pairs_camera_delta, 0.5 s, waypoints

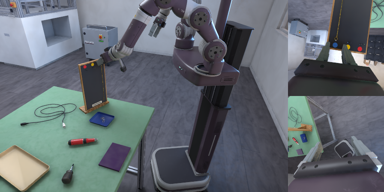R 66 -450 1342, -46 81 38, 37 -22 91, 94. L -232 -192 1020, -64 15 75, -67 36 -64, 40. Base. Camera 693, 4 -85 -53

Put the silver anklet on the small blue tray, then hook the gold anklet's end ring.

R: position x=+0 y=+0 z=+0 rotation rx=+0.1 ry=+0.0 rz=+0.1 | L: position x=+44 y=+0 z=-47 rotation rx=-4.2 ry=+2.5 rz=-4.4 | base forward=+0 left=+0 turn_left=+0.0
